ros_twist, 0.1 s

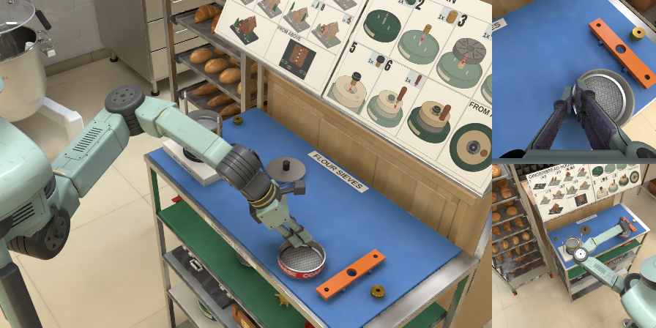R 641 -360 48, 39 -39 -83, -72 -70 -1, 5. Camera -110 -838 962, 59 50 -63, 65 -76 0

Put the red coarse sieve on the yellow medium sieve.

twist: {linear: {x: 0.004, y: 0.042, z: 0.110}, angular: {x: -0.04, y: 0.06, z: 0.26}}
gripper: {position: 0.000}
